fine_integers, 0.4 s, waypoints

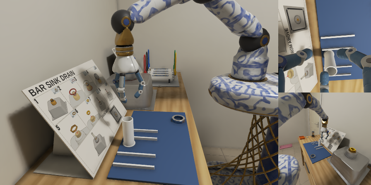R 575 282 964, 0 0 -100, -82 57 0, 51, tips 0 -34 147, 29 17 146, -29 16 146. Base. Camera 433 873 1202, 15 -92 -35, -99 -15 -4
57467,28175,96367,14619,-27806,-6,5124,0,-3378,14652,2913,1698,14618,-2911,1628,14641,0,0,0

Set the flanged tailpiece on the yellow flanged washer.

55900,35359,93761,14659,-27847,-68,5087,0,-3331,14610,2874,1739,14624,-2945,1639,14649,2,4,0
